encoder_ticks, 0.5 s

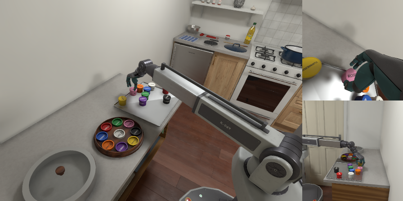R joints 40 93 267 0 -56 0, 717 -539 940, 0 1 -100, 76 -65 0, 46, tips 15 15 122, 23 77 123, 6 75 123, -8 31 78, -18 32 70. Torso joints 601. Camera 508 419 1565, 5 -80 -60, -99 -13 9
2502,3107,267,2049,1408,2052,46,15,15,122,23,77,123,6,75,123,-8,31,78,-18,32,70,601

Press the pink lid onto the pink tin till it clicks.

2520,3101,274,2057,1417,2030,29,15,23,122,23,66,123,6,63,123,-8,31,77,-18,32,70,601
